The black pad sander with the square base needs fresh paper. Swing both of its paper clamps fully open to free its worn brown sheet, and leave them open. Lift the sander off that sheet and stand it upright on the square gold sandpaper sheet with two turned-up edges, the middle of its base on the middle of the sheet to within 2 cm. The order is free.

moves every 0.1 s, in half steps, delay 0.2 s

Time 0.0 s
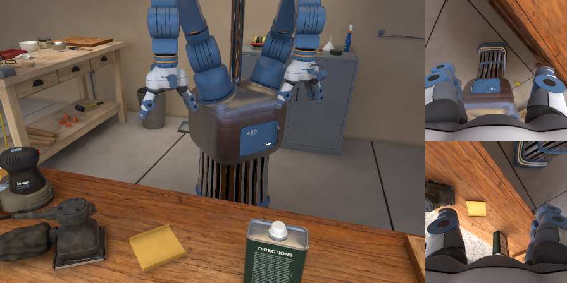C526 R471576454500600500587500549114t500428616i515570617m485570617e468485522 L563575475500600500413500451115t500572616i515429617m485429617e571492546

hold
R500504500 L500504500
R500514500e500516500 L500514500e500516500
R500528500e501532502 L501530502e501532502
R501542502e500542500 L501542502e500542500
R500550500e499542496 L500548500e499544498
R498550501e499542496 L498548501e499542496
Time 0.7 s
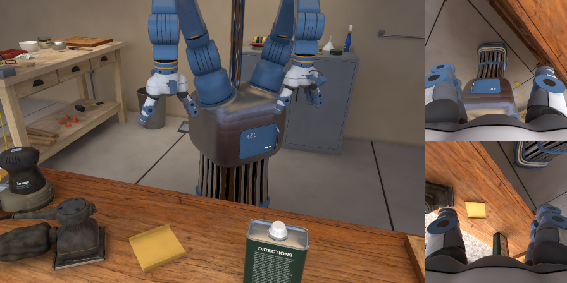C526 R471580454500600500587500549114t500428616i515570617m485570617e468489522 L563580475500600500413500451115t500572616i515429617m485429617e571495546

R498542501e500540500 L498542501e500540500
R501540502e500540500 L500540500e500540500
R501538502e500540500 L500540500e500540500
R500536500e501540502 L500538500e500540500
R500540500e500540500 L500540500e500540500
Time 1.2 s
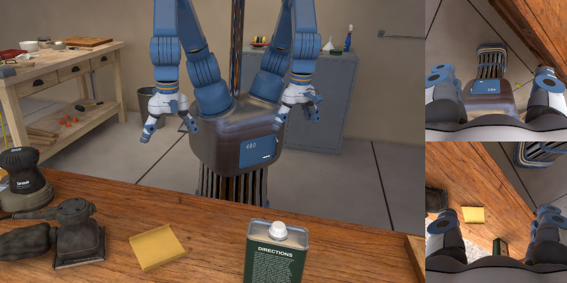C526 R471593454500600500587500549114t500428616i515570617m485570617e468501522 L563593475500600500413500451115t500572616i515429617m485429617e571507546

R500538500e500540500 L501536502e501538502
R500536500e501540502 L501536502e501538502
R500530500e499538504 L500532500e501538502
R499520503e500530506 L500520500e501530504
hold
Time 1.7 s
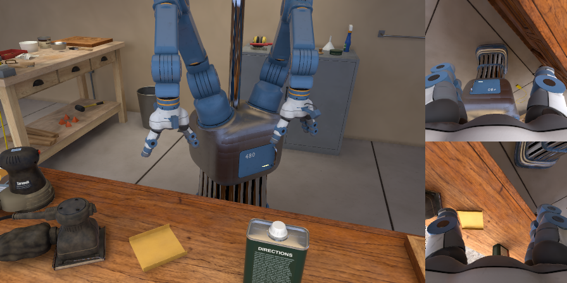C526 R471605454500600500587500549114t500428616i515570617m485570617e468514522 L563604475500600500413500451115t500572616i515429617m485429617e571520546

hold
hold
hold
hold
R500500500 Lt500498501i500501501m500501501
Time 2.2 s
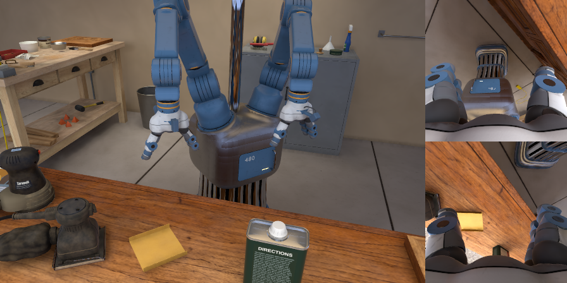C526 R471605454500600500587500549114t500428616i515570617m485570617e468515523 L563605475500600500413500451115t500572616i515429617m485429617e571522546

Lt500484506i499506503m500506503
Lt500458508i498522507m500522507
Lt500436500i497539507m500539507
Lt500432487i498540505m499540505
Lt500450484i498529502m499529502
hold
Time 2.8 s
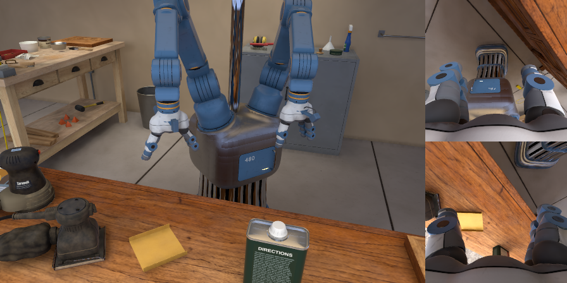C526 R471605454500600500587500549114t500428616i515570617m485570617e468515522 L563605475500600500413500451075t500542624i514444623m485444623e571522546

Lt500492495i500512498m500511498
Lt500501501i502536482m500536482
Lt500514507i503548443m501549442
Lt500521508i502525414m501525413
Lt500519506i499503416m502499416
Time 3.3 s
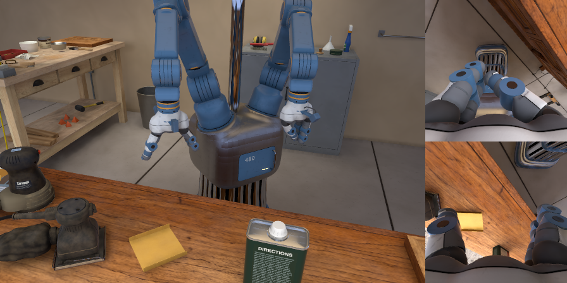C526 R471605454500600500587500549114t500428616i515570617m485570617e468515522 L563605475500600500413500451000t500495610i512479623m484478623e571522546

Lt500514503i496482438
Li498478469
hold
Lt500504501i499483482
R494500494500504500500t500503500i500496500m500496500 L492504501498504501500
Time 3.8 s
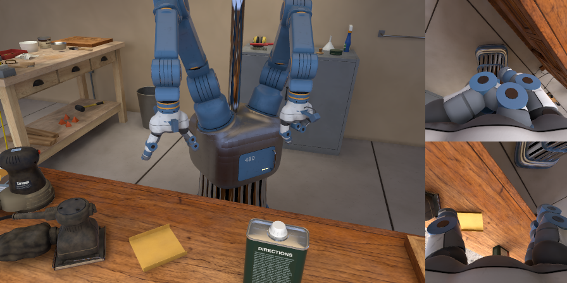C526 R471605454500600500587500549114t500428616i515570617m485570617e468515522 L563605475500600500413500451000t500517618i515511551m485512550e571522546

R479498479499514503500t500505500i500495500m500495500 L473512502495512504500
R463494463495528506500 L453520502492522509500
R451494451494542508500t500504500i500496500m500496500 L435526500487536512500
R447492445492552509500t500504500i500496500m500496500 L429532500481544514500
R448492447490558509500t500504501i500497501m500497501 L429532500478548515500
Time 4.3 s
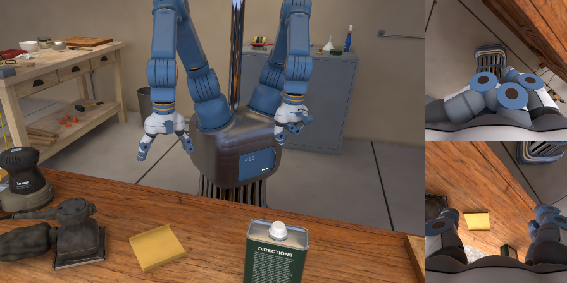C526 R465605448497600498594503535110t500433616i515565618m485565618e469518517 L556608475495600496407494463000t500520619i515511551m485512550e571522546

R451494451488560510500t500500499i500500499m500500499 L430530499476552516500
R456494453488558508500t500503501i500498501m500498501 L432528498473552513500
R456494453486558509500t500511502i500491501m500491501 L437526499472550511500
R454494454485558507500t500501500i500501500m500501500 L439524499470550510500
R456492455483558505500t500506501i500496501m500496501 L439524499467550508500
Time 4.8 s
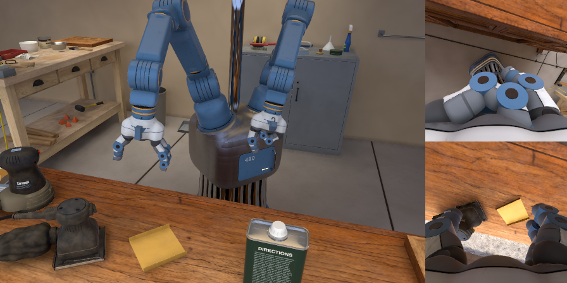C526 R453603435488599494598511485104t500436616i515563618m485563618e469522510 L538616475479596482402480508000t500520619i515511551m485512550e573522545

R456492455483558505500t500496499i500503499m500503499 L439522499464548507500
R453494452481556506500t500496499 L439520499464546505500
R450494447481556506500 L437520499461544504500
R446494444480554504500 L435520502459544503500
R442492443480548504500t500499499 L434522502458542501500
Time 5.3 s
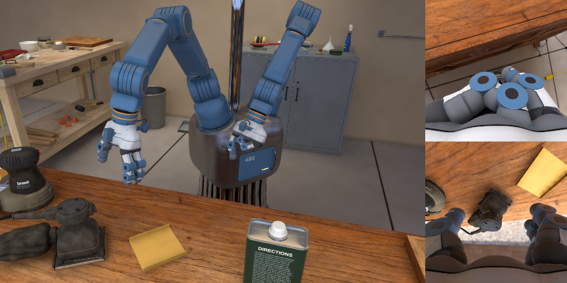C526 R439601420476596488571509430099t500439617i515561618m485561618e471530498 L519623474459584466422486561000t500520619i515511551m485512550e577528539

R445492446484536503500 L430522503458540501500
R454494456492518501500 L424522505456538499500
R469496470 L422522506453536498500
R485498486 L423522508457532497500e414520487
L429522508463524497500e414520494
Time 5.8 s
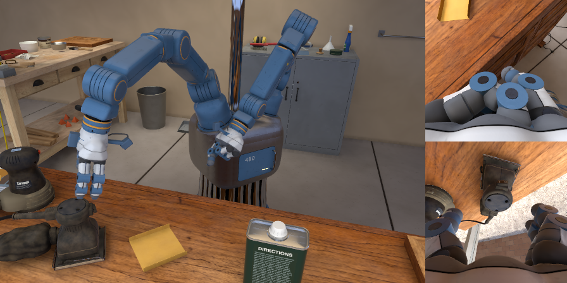C526 R425600406470594485544500410102t500437616i515561618m485561618e469545486 L500630475443568454451517585000t500520619i515511551m485512550e567535532

L441518506472516496500e432520497
L461512504482510497500e453516498
L482504502e477506499
L496500501498500501500e494502500
hold
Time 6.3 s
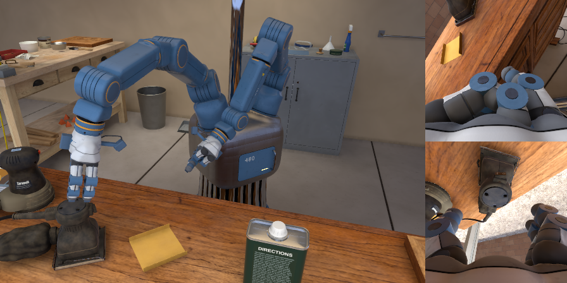C526 R424600405470594485544500410102t500437616i515562618m485562618e468546486 L485634476436557448467541585000t500520619i515511551m485512550e552539531

hold
R496518499t500503500i500497500m500497500
R491538499t500506502i500497501m500497501
R491548497t500502500i500499500m500499500
R490550495t500505501i500497501m500497501
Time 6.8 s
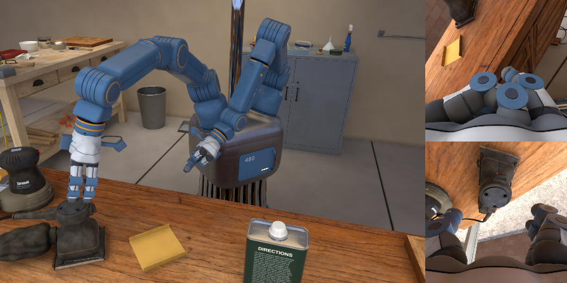C526 R424601405469594485544500410101t500437616i515561618m485561618e468546485 L484635477436556448467542585000t500520619i515511551m485512550e551539531

R488552495t500511501i500491501m500491501
R486550494t500502499i500497499m500497499
R486542494t500500499
R488532495t500499499i500501499m500501499
R495518497t500498499
